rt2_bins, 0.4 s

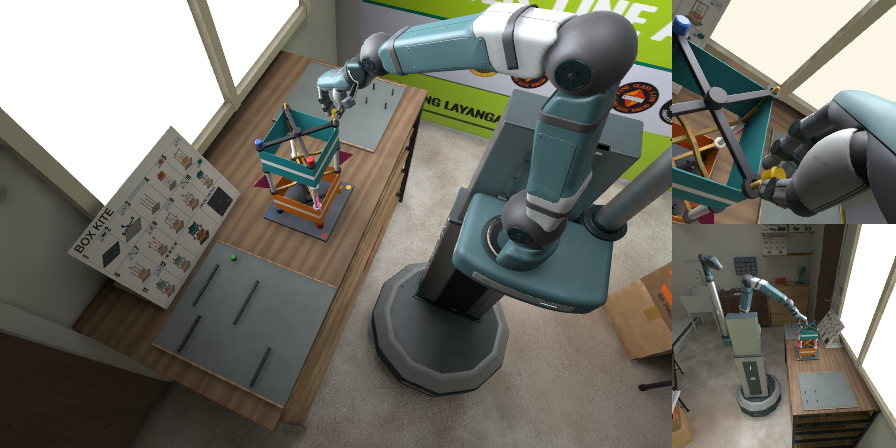R -83 -486 369, 0 0 -100, -31 -95 0, 7, tips 15 34 124, 24 55 125, 6 57 126. Base. Camera 547 -184 1076, -43 -22 -88, -40 92 -3

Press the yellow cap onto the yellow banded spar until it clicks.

0 127 127 121 126 128 126 255 128 128 128 128 128 128 128 128 128 128 128 128
